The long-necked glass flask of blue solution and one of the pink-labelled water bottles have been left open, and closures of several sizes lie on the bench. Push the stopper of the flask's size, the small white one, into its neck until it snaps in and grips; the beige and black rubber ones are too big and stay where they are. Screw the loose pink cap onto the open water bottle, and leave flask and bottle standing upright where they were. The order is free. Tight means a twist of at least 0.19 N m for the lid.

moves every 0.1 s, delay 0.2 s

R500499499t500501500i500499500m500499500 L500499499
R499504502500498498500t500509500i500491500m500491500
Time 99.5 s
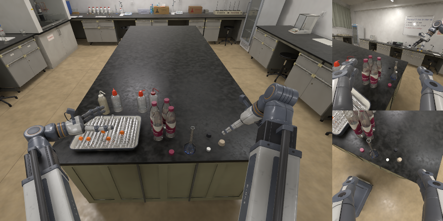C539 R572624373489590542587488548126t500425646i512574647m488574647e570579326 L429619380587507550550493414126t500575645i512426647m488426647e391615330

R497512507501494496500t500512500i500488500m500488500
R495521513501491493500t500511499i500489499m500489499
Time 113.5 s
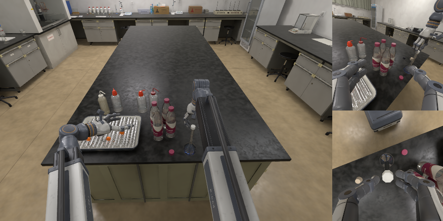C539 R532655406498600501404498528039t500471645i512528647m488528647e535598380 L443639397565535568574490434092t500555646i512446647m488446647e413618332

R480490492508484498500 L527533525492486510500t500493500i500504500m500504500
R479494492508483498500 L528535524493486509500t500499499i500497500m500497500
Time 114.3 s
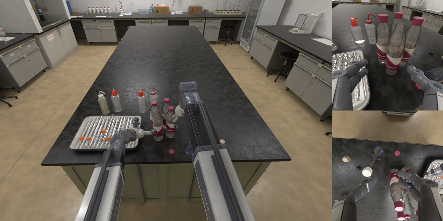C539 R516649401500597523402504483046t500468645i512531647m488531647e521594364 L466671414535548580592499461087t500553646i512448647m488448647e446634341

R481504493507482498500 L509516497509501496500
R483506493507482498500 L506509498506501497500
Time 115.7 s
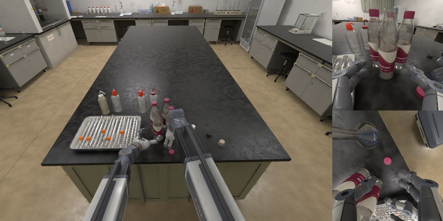C539 R502684398495598520455515412046t500468645i512531647m488531647e512620360 L472681413539531587591500459087t500553646i512448647m488448647e450653336

R502528510490500498500
R501517506493500499500
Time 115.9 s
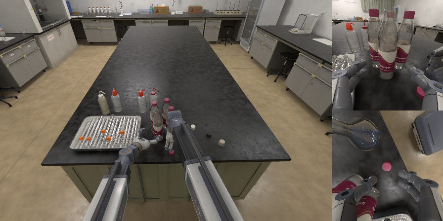C539 R503694401498600509459507409046t500468645i512531647m488531647e511628368 L472681413539531587591500459087t500553646i512448647m488448647e450653336

R501507502
R501502500499500499500
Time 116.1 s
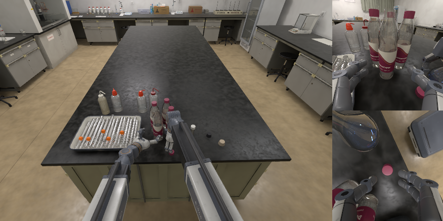C539 R504700403499600501459501409046t500468645i512531647m488531647e510635378 L472681413539531587591500459087t500553646i512448647m488448647e450653336

hold
hold
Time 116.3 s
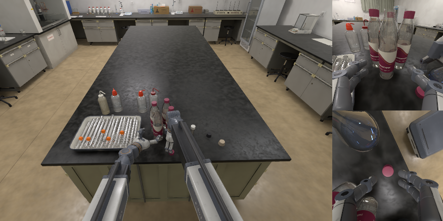C539 R504701403500600500459500409046t500468645i512531647m488531647e510635379 L472681413539531587591500459087t500553646i512448647m488448647e450653336

hold
hold
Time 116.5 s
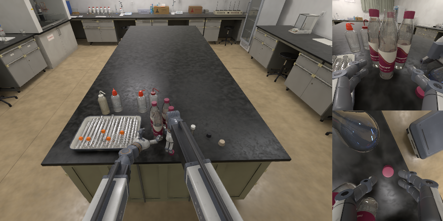C539 R504701403500600500459500409046t500468645i512531647m488531647e510636379 L472681413539531587591500459087t500553646i512448647m488448647e450653336

hold
hold
hold
L500497498
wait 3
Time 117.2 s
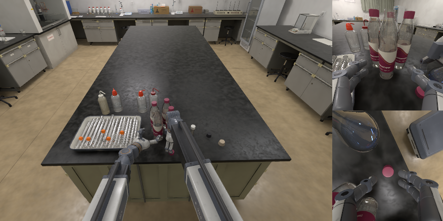C539 R504701403500600500459500409046t500468645i512531647m488531647e510636379 L472681413539531587591500459087t500553646i512448647m488448647e450653336

R500508499 L505501512t500498500
R500517499 L510503524t500492500i500504500m500504500
